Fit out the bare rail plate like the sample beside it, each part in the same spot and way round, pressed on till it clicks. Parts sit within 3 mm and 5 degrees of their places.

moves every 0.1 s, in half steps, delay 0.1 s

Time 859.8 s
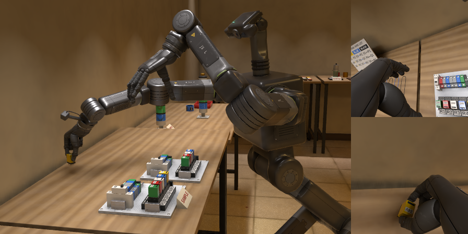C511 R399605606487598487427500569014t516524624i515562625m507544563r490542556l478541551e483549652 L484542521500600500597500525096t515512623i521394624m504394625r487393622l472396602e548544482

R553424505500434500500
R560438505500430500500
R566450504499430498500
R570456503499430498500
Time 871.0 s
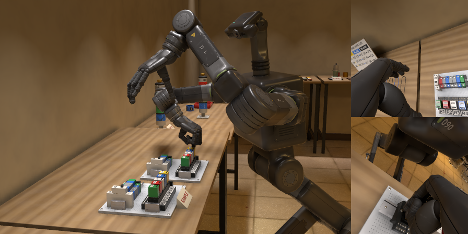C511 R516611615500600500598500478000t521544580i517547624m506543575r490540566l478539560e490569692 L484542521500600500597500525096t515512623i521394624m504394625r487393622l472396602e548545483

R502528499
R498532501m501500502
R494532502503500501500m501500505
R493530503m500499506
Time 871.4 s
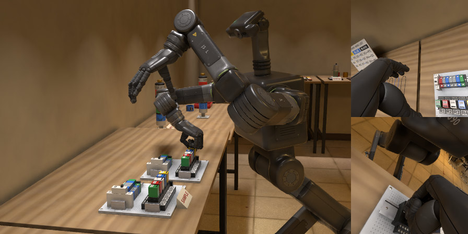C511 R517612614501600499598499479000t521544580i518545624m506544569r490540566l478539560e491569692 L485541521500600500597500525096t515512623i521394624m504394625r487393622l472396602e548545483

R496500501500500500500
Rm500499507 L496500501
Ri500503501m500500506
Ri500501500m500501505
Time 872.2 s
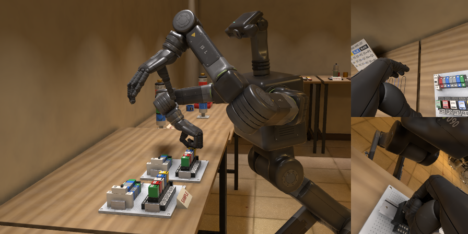C511 R517611614501600498598499479000t521544580i518546624m507543574r490540566l478539560e491569692 L484542521500600500597500525096t515512623i521394624m504394625r487393622l472396602e548545483

R501500502
R503498501m499501504
R503496501
Rm499501503
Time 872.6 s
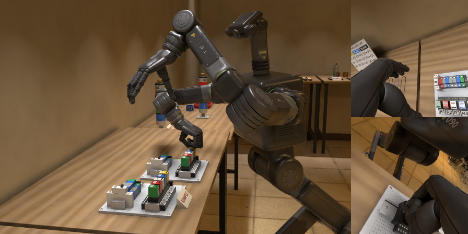C511 R517611614501600498598499479000t521544580i518546624m506543576r490540566l478539560e491569693 L484542521500600500597500525096t515512623i521394624m504394625r487393622l472396602e548545483

R499498503
R496496501m500501501
R496496501
R498500501503500501500
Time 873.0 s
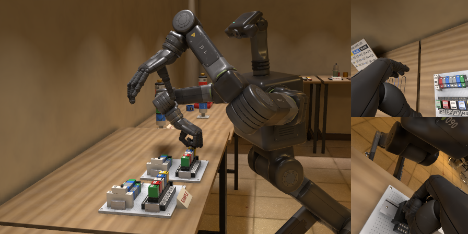C511 R516610614501600499598499479000t521544580i518546624m506544577r490540566l478539560e491569693 L484542521500600500597500525096t515512623i521394624m504394625r487393622l472396602e548545483

R500508500505500502500m500500499
R502518499
R504528499
R502536499m500499502
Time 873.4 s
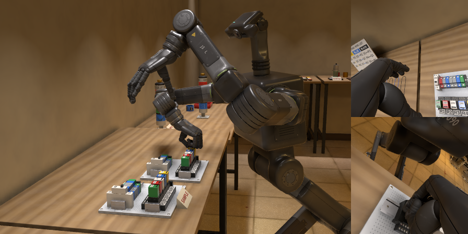C511 R517611614500600500598500479000t521544580i518546624m506545571r490540566l478539560e490569692 L485541521500600500597500525096t515512623i521394624m504394625r487393622l472396602e548545483

R498538501
hold
R496500501500500500500i499505502m500499507
Ri499506502m500499508
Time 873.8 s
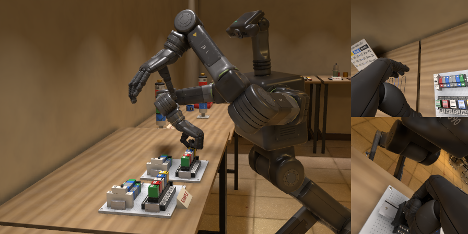C511 R517611614501600499598499479000t521544580i518546624m506543571r490540566l478539560e491570692 L485542521500600500597500525096t515512623i521394624m504394625r487393622l472396602e548545483

Ri499503501m500500506
Rm500501505
Ri500499500
R500504500i500499500m500501505
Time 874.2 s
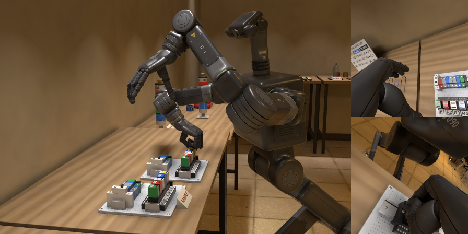C511 R517611614501600499598499479000t521544580i517548625m506542573r490540566l478539560e490570692 L485542521500600500597500525096t515512623i521394624m504394625r487393622l472396602e548545483

R500502500
R501500502
R501500502m500502505
Rm500502504
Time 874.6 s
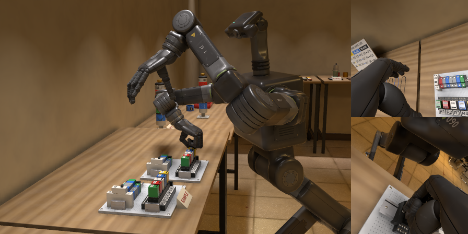C511 R517611614501600499598499479000t521544580i517547624m506543575r490540566l478539560e490570692 L484542521500600500597500525096t515512623i521394624m504394625r487393622l472396602e548545483

R499506503503502501500
R497510503505502502500m500501503
R497516503m500501503
R500518500
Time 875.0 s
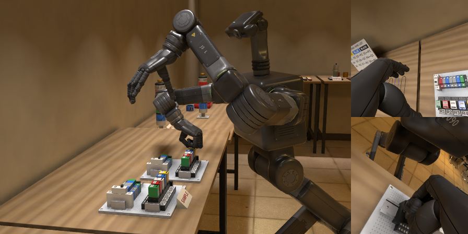C511 R516611614500600500598500478000t521544580i517547624m507544574r490540566l478539560e490570692 L485542521500600500597500525096t515512623i521394624m504394625r487393622l472396602e548545483

R506520500
R508518499
R504518500
hold
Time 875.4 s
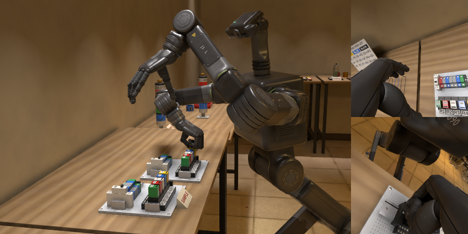C511 R518612614500600500598500479000t521544580i517546624m507543571r490540566l478539560e490570691 L485542521500600500597500525096t515512623i521394624m504394625r487393622l472396602e548545483

Ri500502501
hold
R499512503m499501508
R495500504
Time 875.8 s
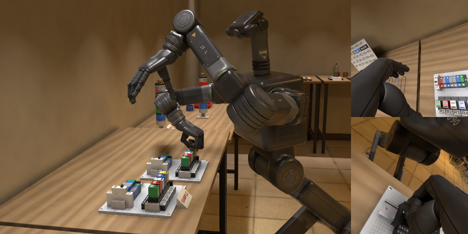C511 R518612614500600500598500479000t521544580i517548625m507543571r490540566l478539560e490570691 L485542521500600500597500525096t515512623i521394624m504394625r487393622l472396602e548545483

R493492505496500501500m499501509
R493492505483500505500
R496498506471500507500
R499504509467500509500i500499500m500501503e535506557
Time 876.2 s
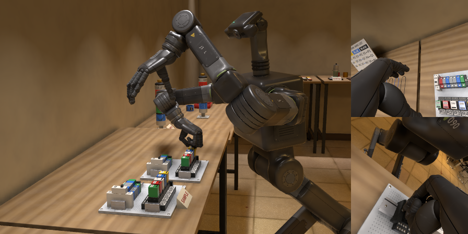C511 R516610614498599489598500478000t521544580i517549625m506544579r490540566l478539560e493571697 L484542521500600500597500525096t515512623i521394624m504394625r487393622l472396602e548545483

R503508507471500507500m500500503
R503516503483500505500m500500502
R503524501
R502528499m500500497
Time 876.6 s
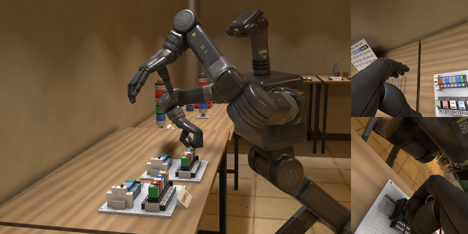C511 R516612615494597475598500478000t521544580i518545624m506544581r490540566l478539560e498572704 L485541521500600500597500525096t515512623i521394624m504394625r487393622l472396602e548545482

R500534500m501500495
R498534501502500499500i499502501m501500495
R496530501i499507502m500500497
R498520501i498509503
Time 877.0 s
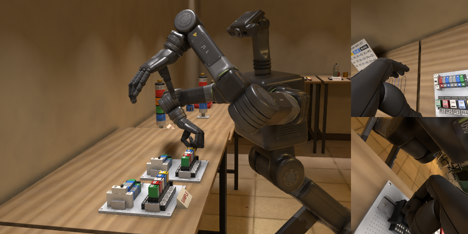C511 R518612614494597475598500478000t521544580i518541622m506544575r490540566l478539560e498572704 L485542521500600500597500525096t515512623i521394624m504394625r487393622l472396602e548545482

R501514502i498510504
Ri498511504
Ri498512504
Ri498510503
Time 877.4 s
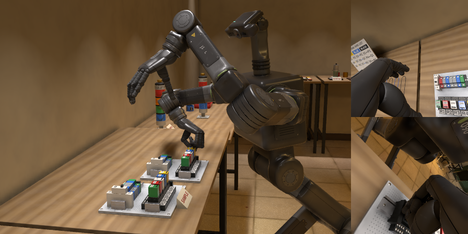C511 R517612614494597475598500478000t521543580i518542622m506544575r490540566l478539560e498572704 L484542521500600500597500525096t515512623i521394624m504394625r487393622l472396602e548545482

hold
R501508502t500501500i498510503
R495496504i498511504
R493476503i498511504
R496448501i498511503
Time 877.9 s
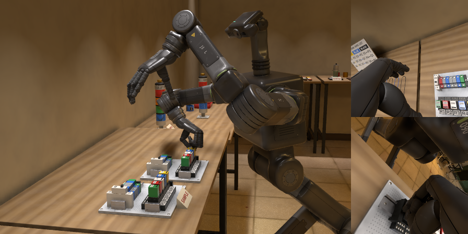C511 R516610615495597476598500478000t521544580i517550625m506544575r490540566l478539560e497572704 L484542521500600500597500525096t515512623i521394624m504394625r487393622l472396602e548545482

R499432498506500500500i500501500e482462488
R502438493520500496500i501496499
R498456484531500492500
R495476470535500491500i500496499
